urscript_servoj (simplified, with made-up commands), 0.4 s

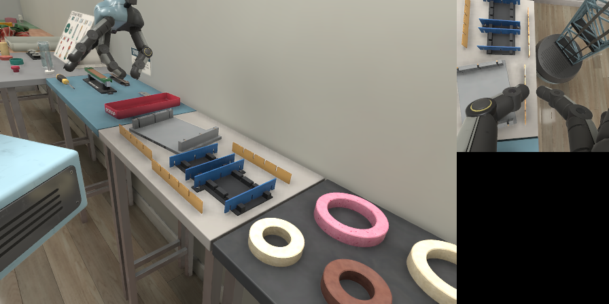R joints 5 32 26 104 -24 79 -110, 579 74 1095, -38 -34 -86, -78 62 10, 11, tips 0 -18 176, 30 125 157, 0 16 178, -30 125 157. Torso joints 567. Camera -65 -345 1262, 87 19 -46, 26 -96 8
servoj([0.0870, 0.5616, 0.4605, 1.8130, -0.4247, 1.3744, -1.9192])
rq_move(237)
set_thumb([0.000, -0.018, 0.176])
set_index([0.030, 0.125, 0.157])
set_middle([0.000, 0.016, 0.178])
set_ring([-0.030, 0.125, 0.157])
set_torso([0.567])

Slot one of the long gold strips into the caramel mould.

servoj([0.0846, 0.5731, 0.4577, 1.8146, -0.4288, 1.3631, -1.9129])
rq_move(236)
set_thumb([0.000, -0.019, 0.176])
